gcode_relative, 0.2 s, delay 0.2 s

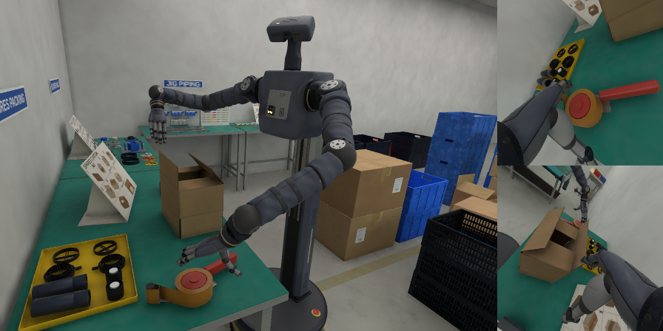R 470 -383 338, -1 0 -100, 36 93 0, 96, tips 15 -15 121, 21 106 124, 4 109 124, -12 110 121, -28 107 100. L 609 267 92, -1 0 -100, -52 86 1, 96, tips 15 36 106, 22 -130 107, 4 -131 108, -12 -131 104, -31 -125 83. Base. Camera 973 839 625, -61 -73 -30, -77 63 5

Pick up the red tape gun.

T1 G91 G1 X0.6 Y0.6 Z0.0
T2 G91 G1 X-0.2 Y1.3 Z0.1
M100 (base) 1.6 0.0 -0.4
